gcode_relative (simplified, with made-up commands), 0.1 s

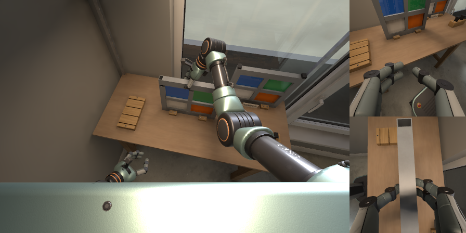R 642 -58 1076, 10 36 -93, 98 -21 2, 23, tips 0 -21 144, 12 20 146, -12 20 146. L 298 142 974, 64 -45 -62, -62 -78 -6, 18, tips 0 18 145, 12 -17 146, -12 -17 146. Base. Head 0 61. Camera 119 1 1684, 48 0 -87, 0 -100 0

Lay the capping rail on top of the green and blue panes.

T1 G91 G1 X0.5 Y-0.8 Z-3.3 A0.0 B0.0 C0.0 S8.3
